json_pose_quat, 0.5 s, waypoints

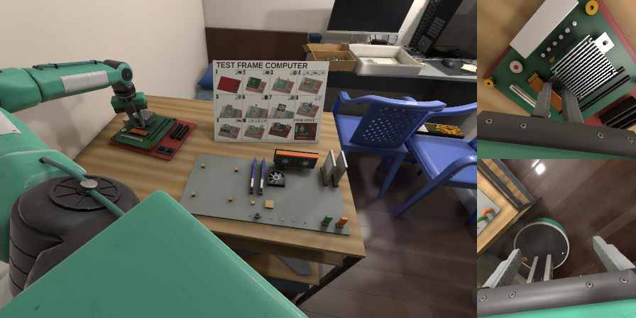R 441 -235 284, 0 0 -100, 0 -100 0, 110. L 371 789 60, 0 0 -100, 85 -53 -1, 17. Base. Head 40 47. Camera 114 53 574, 52 44 -73, 64 -77 0
{"right": {"position": [0.441, -0.235, 0.284], "rotation": [0.000, 1.000, 0.000, -0.001], "gripper": 0.110}, "left": {"position": [0.371, 0.789, 0.060], "rotation": [0.003, -0.876, -0.483, 0.001], "gripper": 0.017}, "base": [0.000, 0.000, 0.000], "head": [0.697, 0.822]}

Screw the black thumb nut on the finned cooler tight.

{"left": {"position": [0.369, 0.793, 0.059], "rotation": [0.002, -0.971, -0.238, 0.000], "gripper": 0.010}}
